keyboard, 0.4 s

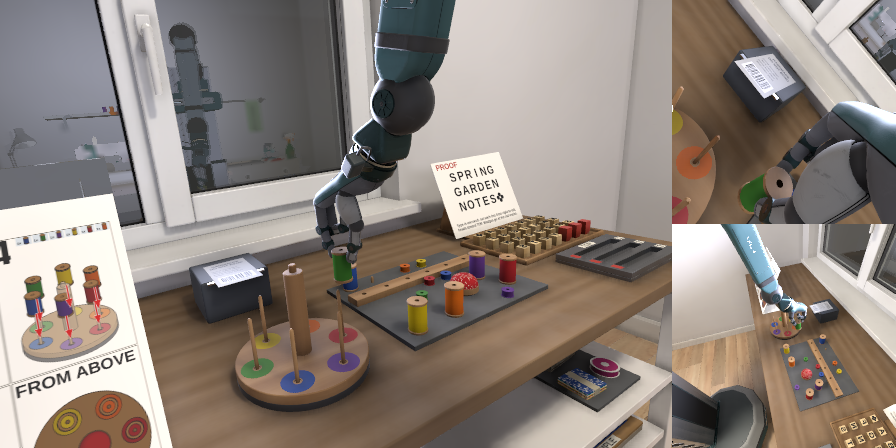R -9 195 566, 0 100 0, -69 0 72, 13, tips 15 27 124, 15 66 125, 6 44 65. Base. Camera 323, -2 26 97, 100 9 0

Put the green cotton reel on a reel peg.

> a71 r34 s46 q8 x13 middle 0 1 -2
